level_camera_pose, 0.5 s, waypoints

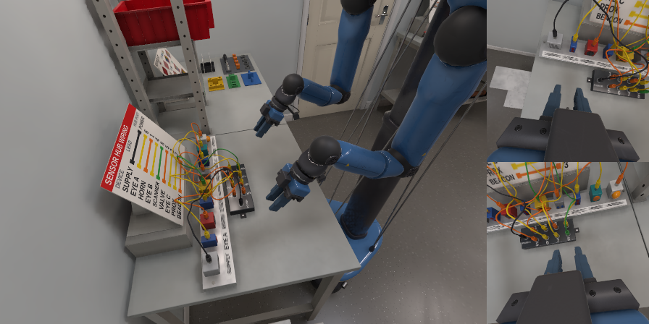R 22 590 752, -57 82 -10, -17 0 99, 28. L 49 589 406, -57 82 -10, -17 0 99, 28. Base. Camera 814, -5 71 70, 100 7 0
R505647438443582490483500599028 L512647351443582490483500599028 B500500500

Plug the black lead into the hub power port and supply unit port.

R509649454443582490483500599028 L525649359444582490483500599028
